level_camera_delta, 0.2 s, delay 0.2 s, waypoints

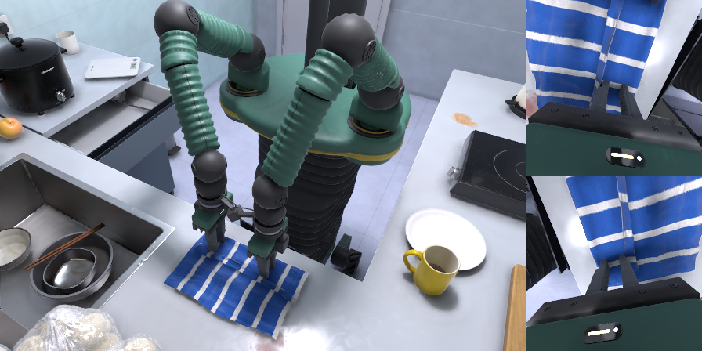R -118 805 605, -2 100 -2, -47 -3 -88, 22. L 11 805 529, -2 100 -2, 47 3 88, 22. Base. Camera 1669, 0 68 73, 100 0 0

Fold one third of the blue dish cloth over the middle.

R493500488500499499526 L493500488500500500526 B500500500
